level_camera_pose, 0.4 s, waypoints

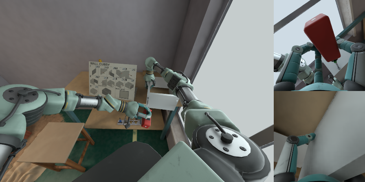R 103 519 660, 0 100 0, -99 0 16, 7, tips 0 -19 145, 4 6 145, -5 6 144. L 72 451 322, 89 45 4, -45 89 2, 25, tips 0 48 145, 9 -4 141, 0 -4 143. Base. Head -34 40. Camera 1378, 0 65 76, 100 0 0
R526630415500600500401500516007t500500500i500500500m500500500 L518613330589545504455589502025t500500500i500500500m500500500 B500500500 E500500

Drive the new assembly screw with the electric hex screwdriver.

R525633414501600500401501516052t500540469i460473443m539474446 L518613333588547505452588505036t500447477i466519462m538525445
